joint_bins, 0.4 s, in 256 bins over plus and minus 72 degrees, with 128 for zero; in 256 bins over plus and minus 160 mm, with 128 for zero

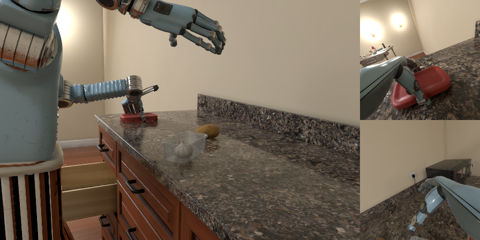R joints -16 147 55 143 -108 75 -5, 446 -129 1235, 57 50 -65, 65 -76 -2, 108, tips 16 23 126, 25 155 127, 7 155 127, -11 156 122, -28 156 103. L joints 21 55 -14 102 3 -102 111, 505 508 925, 35 5 -93, -1 -100 -5, 96, tips 16 -33 128, 24 -146 128, 7 -145 127, -11 -144 123, -27 -152 106. Torso joints 412. Camera 46 -848 1182, 44 88 -19, 90 -44 3

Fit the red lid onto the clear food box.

128 128 128 128 128 128 128 255 128 128 128 128 128 128 128 128 128 128 128 128 128 128 128 128 128 128 128 128 128 128 205 128 128 128 128 128 128 128 128 128 128 127 128 128 128 128 128
